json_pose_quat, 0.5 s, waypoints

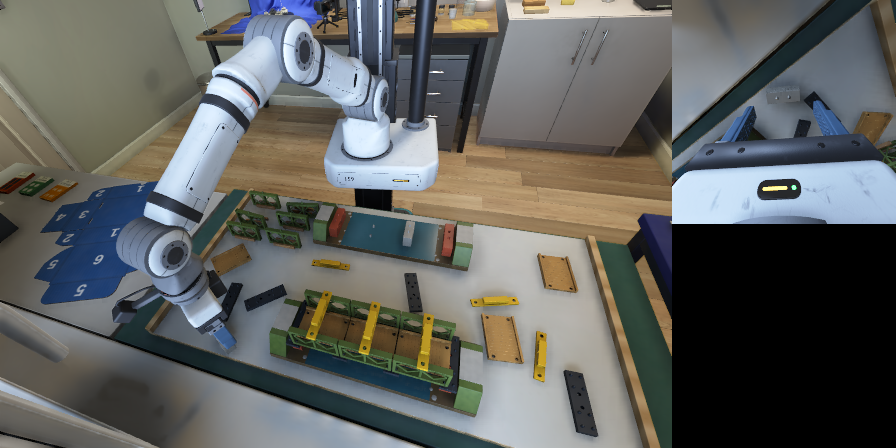R 707 -204 78, -1 0 -100, -64 -77 0, 83. Camera 926 112 599, -67 -19 -72, -18 98 -10
{"arm": {"position": [0.707, -0.204, 0.078], "rotation": [0.001, 0.941, -0.338, -0.003], "gripper": 0.083}}

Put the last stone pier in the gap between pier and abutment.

{"arm": {"position": [0.715, -0.208, 0.071], "rotation": [0.003, 0.943, -0.334, -0.001]}}
